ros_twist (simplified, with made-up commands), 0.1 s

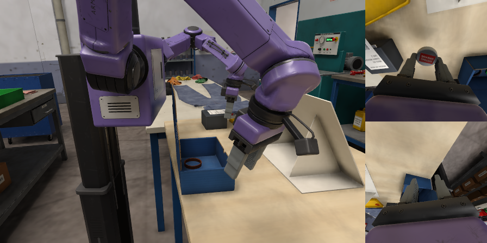R 341 -341 175, -25 28 -93, -74 -67 0, 44. L 388 224 119, -14 4 -99, -18 -98 -1, 49. Base. Camera 257 -769 413, -7 95 -31, 100 6 -4

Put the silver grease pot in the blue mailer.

right_twist: {linear: {x: 0.000, y: 0.000, z: 0.000}, angular: {x: 0.00, y: 0.00, z: 0.00}}
right_gripper: {position: 0.044}
left_twist: {linear: {x: -0.174, y: -0.200, z: -0.003}, angular: {x: 0.02, y: -0.01, z: 0.45}}
left_gripper: {position: 0.046}
cmd_vel: {linear: {x: 0.000, y: 0.000}, angular: {z: 0.00}}
